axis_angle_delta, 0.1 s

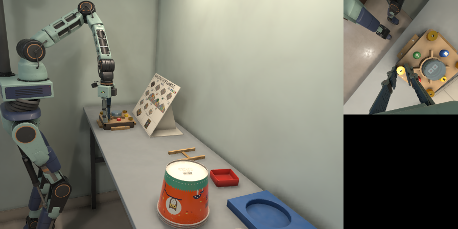R 333 -223 63, -1 0 -100, 72 70 0, 25. Base. Camera -204 -1501 543, 58 76 -31, 81 -59 7

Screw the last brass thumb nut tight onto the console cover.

gripper: 1.5
base: 0.0 0.0 0.0
